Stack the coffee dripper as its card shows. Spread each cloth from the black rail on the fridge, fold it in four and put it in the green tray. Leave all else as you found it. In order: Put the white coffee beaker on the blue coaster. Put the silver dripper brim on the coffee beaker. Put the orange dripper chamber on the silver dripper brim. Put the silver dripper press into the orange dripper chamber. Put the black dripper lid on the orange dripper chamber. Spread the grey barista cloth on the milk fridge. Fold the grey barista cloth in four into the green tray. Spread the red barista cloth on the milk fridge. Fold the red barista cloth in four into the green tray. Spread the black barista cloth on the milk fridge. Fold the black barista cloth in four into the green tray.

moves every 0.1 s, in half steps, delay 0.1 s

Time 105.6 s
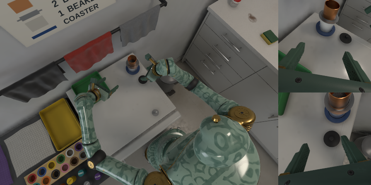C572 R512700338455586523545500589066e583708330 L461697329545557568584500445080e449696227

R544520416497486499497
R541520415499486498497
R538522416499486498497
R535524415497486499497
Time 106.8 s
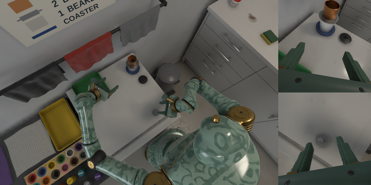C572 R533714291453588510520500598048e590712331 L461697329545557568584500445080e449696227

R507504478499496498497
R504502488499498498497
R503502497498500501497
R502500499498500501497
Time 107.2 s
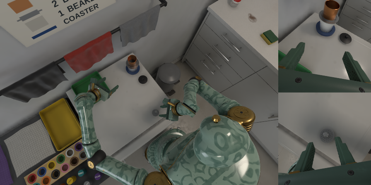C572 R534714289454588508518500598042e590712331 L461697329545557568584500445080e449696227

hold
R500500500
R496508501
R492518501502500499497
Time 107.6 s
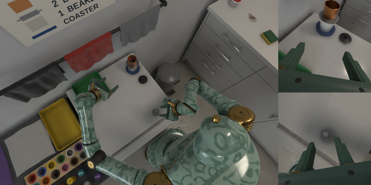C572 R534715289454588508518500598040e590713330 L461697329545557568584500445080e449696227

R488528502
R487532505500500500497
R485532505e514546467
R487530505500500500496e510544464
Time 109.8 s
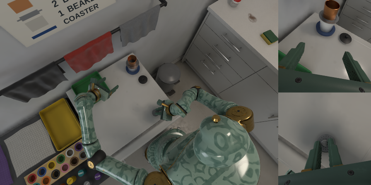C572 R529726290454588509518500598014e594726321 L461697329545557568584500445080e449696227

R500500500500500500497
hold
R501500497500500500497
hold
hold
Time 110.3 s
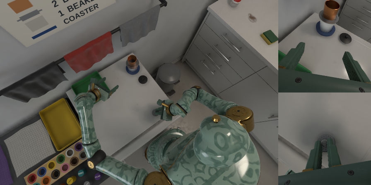C572 R528726290454588509518500598012e594726321 L461697329545557568584500445080e449696227

hold
R499488503
R498474505
R495460508
R490448514
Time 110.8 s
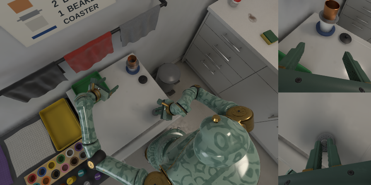C572 R528722291454588509518500598012e591722324 L461697329545557568584500445080e449696227

R486444526500504500500
R483444540500506500500
R477452555500510500500
R473462565501514502500
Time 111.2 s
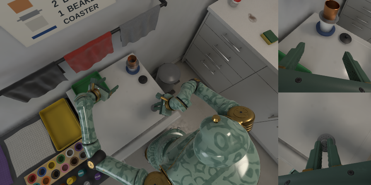C572 R524710298455589510521499598012e587710331 L461697329545557569584500445080e449696227

R471464572501514502500
R471464572500514500500
R471464572500516500500
R471466572501516502500
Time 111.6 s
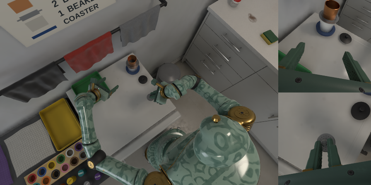C572 R518703314456589514532500595012e585704333 L461697329545557569584500445080e449696227

R473466572503514501500
R473464572503514501500
R472464570501514502500
R470466570501516502500
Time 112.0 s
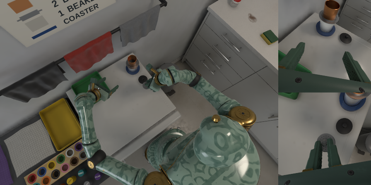C572 R511695330458588519542500591012e581698334 L461697329545557569584500445080e449696227

R470468570503516501500
R471470572502514499500
R467478572503514501500
R465488572503516501500
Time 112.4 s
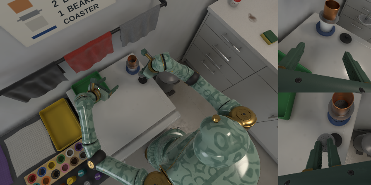C572 R503687348460589524553501585012e575692332 L461697329545557569584500445080e449696227

R466498570503514501500
R467500567503512501500
R469502560503512501500
R473504548503510501500e461482468
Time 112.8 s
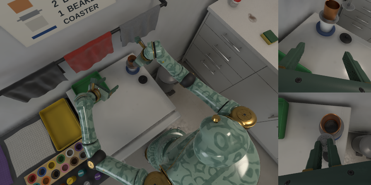C572 R496687362463589527560501580012e566687327 L461697329545557568584500445080e449696227

R479506537503508501500
R485508529503506501500
R492510518504504501500
R498514505
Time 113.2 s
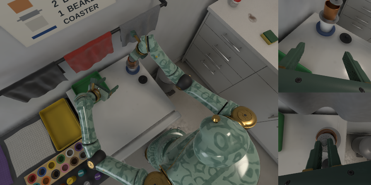C572 R492689370464588529564501577012e561684323 L461697329545557568584500445080e449696227

R500510500
hold
hold
R499498498500500500500
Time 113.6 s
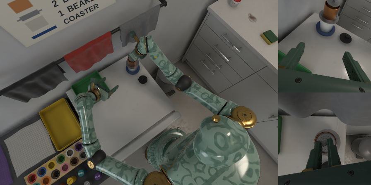C572 R491691370464588531565500576012e561685322 L461697329545557568584500445080e449696227

R497498499
R497498499
R497500499
R499502498
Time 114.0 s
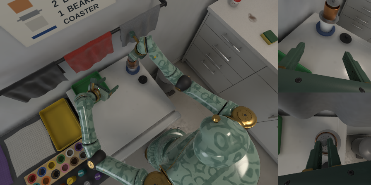C572 R491691370464588531565500576012e561685322 L461697329545557568584500445080e449696227

R501504497
R502508499
R502512499
R501516497
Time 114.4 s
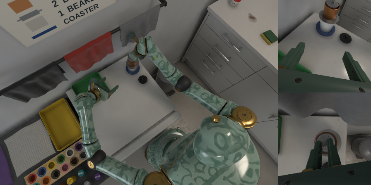C572 R491693370464588531565500576012e561686321 L461697329545557568584500445080e449696227

R499516498
R500516500
R502518499
R502518499
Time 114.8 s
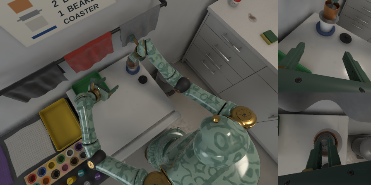C572 R491697370464588531565500576012e561690321 L461697329545557568584500445080e449696227

R502518499
R501518497
R501514497
R502510499
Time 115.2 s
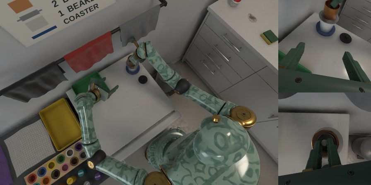C572 R491701370464588531565500576012e561693320 L461697329545557568584500445080e449696227

R502510499
R502508499
R500506500
R500504500
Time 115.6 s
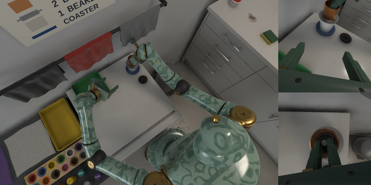C572 R491703370464588531565500576012e561694319 L461697329545557568584500445080e449696227

hold
R501500497
hold
hold
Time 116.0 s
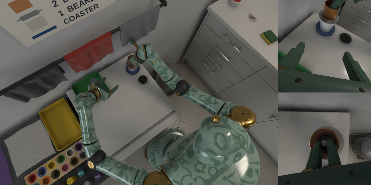C572 R491704370464588531565500576012e561695319 L461697329545557568584500445080e449696227

hold
R502498499500500500505
hold
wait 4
R500492500
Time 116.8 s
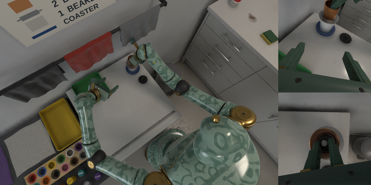C572 R491704370464588531565500576017e561694319 L461697329545557568584500445080e449696227

R500484500e502484510
R501472497
R503466497498500501500
R507468489
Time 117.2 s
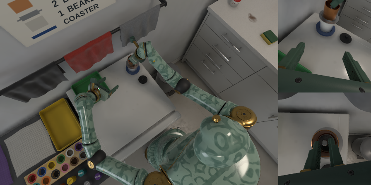C572 R491699370464588530565500576017e561691321 L461697329545557569584500445080e449696227

R517472481500498500506
R530482466
R542496453500496500505e536538523
R546502445499494498500e546540528
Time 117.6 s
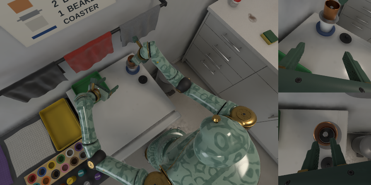C572 R497695363463588530563500577028e566695324 L461697329545557568584500445080e449696227

R546506445497494499504e546532528
R540518451e544534520
R534534460497496499503
R527548469499496498500
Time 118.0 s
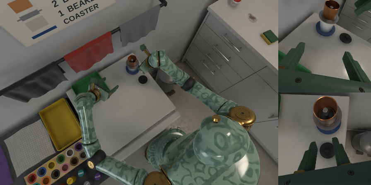C572 R506699352462588528561500579035e576704328 L461697329545557568584500445080e449696227

R521554475499496498500
R518552479
R517548481498498501504
R515542484500498500500
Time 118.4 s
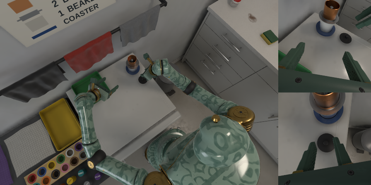C572 R510711348462588527559501581039e580715324 L461697329545557568584500445080e449696227

R512536485e519528487
R509532488
R507528491
R505522496
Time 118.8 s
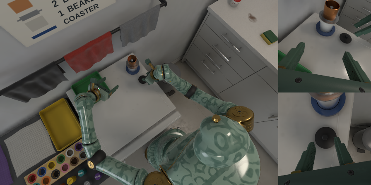C572 R512718345462588527559500581039e584721320 L461697329545557568584500445080e449696227

R501516497500498500500
R501508497
hold
hold
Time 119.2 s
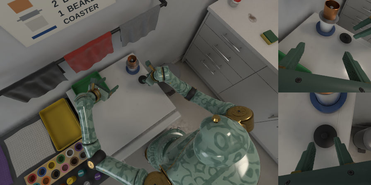C572 R512721345462588527558500582039e584723318 L461697329545557568584500445080e449696227

R500498500
R500500500
R497506503
R493516505500500500497
R489522506
R488526509500500500497
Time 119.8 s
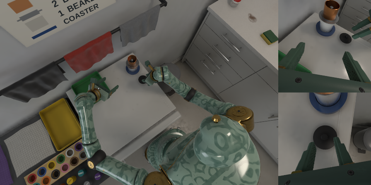C572 R511723346462588527558500582036e582724315 L461697329545557568584500445080e449696227

R488526509
R490524508500500500497
R491520505
R493514505
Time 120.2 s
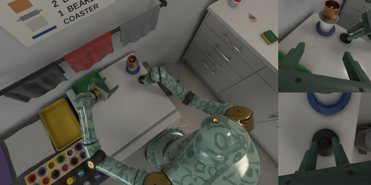C572 R508729348462589526558500582030e580727311 L461697329545557568584500445080e449696227

Re501502497
R500502500
hold
hold
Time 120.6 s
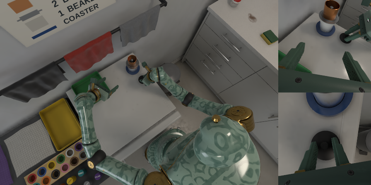C572 R507730349462589527558500582030e580727310 L461697329545557569584500445080e449696227

R501500497500500500497
hold
R500500500500500500497
R500500500
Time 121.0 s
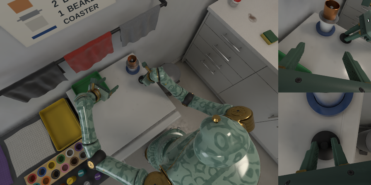C572 R507730349462589527558500582025e580727310 L461697329545557569584500445080e449696227

R500500500500500500497
hold
R500500500500500500497
hold
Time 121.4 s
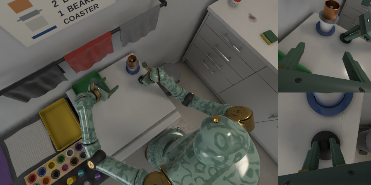C572 R507730349462589527558500582019e580727310 L461697329545557569584500445080e449696227

R502502499500500500497
hold
R500502500500500500497
hold
R500502500500500500497
hold
R502502499500500500497
hold
R500502500500502500497
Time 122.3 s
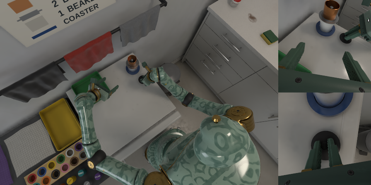C572 R507730349462588527558500582015e580727310 L461697329545557568584500445080e449696227

hold
hold
R500490500
R501474502
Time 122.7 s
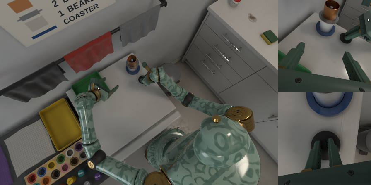C572 R507730349462588527558500581015e580727310 L461697329545557568584500445080e449696227

R499456503e497472533
R497440503
R497430503
R497426503
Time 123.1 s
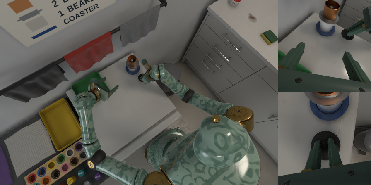C572 R507719349462588527558500581015e578719318 L461697329545557569584500445080e449696227

R498424505
R498426505e494438543
R496428506
R491434512
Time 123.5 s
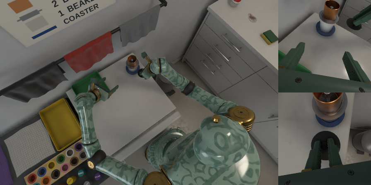C572 R506703350462588527559500581015e576705327 L461697329545557569584500445080e449696227

R481450524500502500500
R471470536500504500500
R463482550501506502500
R458490556501506502500e455464476
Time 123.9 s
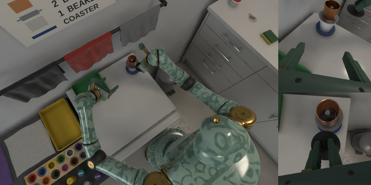C572 R501694357463589528560500580015e568696326 L461697329545557569584500445080e449696227

R459496551502506499500e460460478
R463498545503506501500e465460481
R471502536503504501500
R478506527503504501500
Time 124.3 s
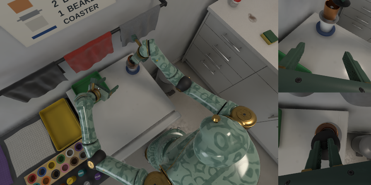C572 R492693368464589529564500577015e561686322 L461697329545557569584500445080e449696227

R488512515
R498516505
R501510502
hold
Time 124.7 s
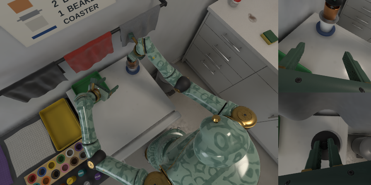C572 R490696371465589530565500576015e560686320 L461697329545557568584500445080e449696227

hold
R501500497
R501502497503500501500
R501504497
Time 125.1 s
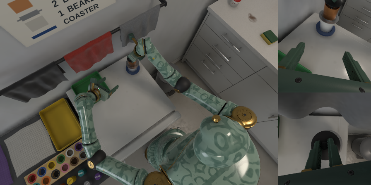C572 R490696371464588531565500576015e560687320 L461697329545557568584500445080e449696227

R501506497
R500506500
R500506500
R501504497
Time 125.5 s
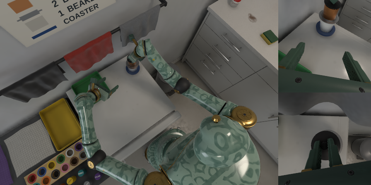C572 R490698371464588531565500576015e560689320 L461697329545557568584500445080e449696227

R501502497
R502502499
R500502500
hold
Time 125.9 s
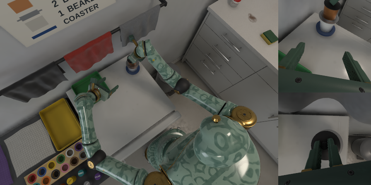C572 R490698371464588531565500576015e560689319 L461697329545557568584500445080e449696227

hold
R502500499500500500518
hold
hold
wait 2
